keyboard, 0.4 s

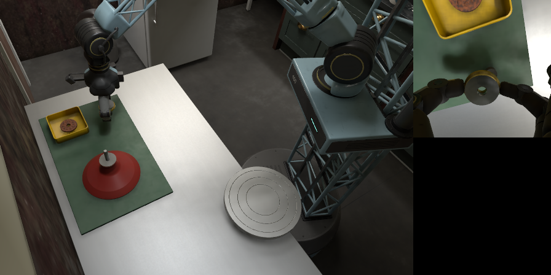R -266 835 747, -2 100 0, -17 0 99, 48, tips 0 -37 160, 30 107 170, 0 34 162, -30 107 170. Camera 892, 7 79 61, 100 -8 0

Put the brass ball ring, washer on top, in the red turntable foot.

> d12 r39 s57 q3 x14 index 0 -4 2 ring 0 -4 2
